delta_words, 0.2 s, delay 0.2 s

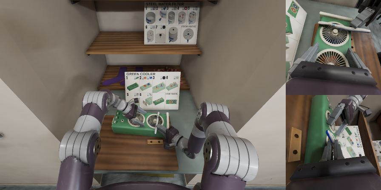R 97 694 436, -66 22 72, -4 -96 26, 10. L 2 705 510, 75 66 -8, -11 0 -99, 90. Base. Camera 816, 0 69 72, 100 0 0

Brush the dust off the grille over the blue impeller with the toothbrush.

R left 2 near 12 tipaway 0 close 10 L right 1 down 4 tipaway 1 close 1 B500500500
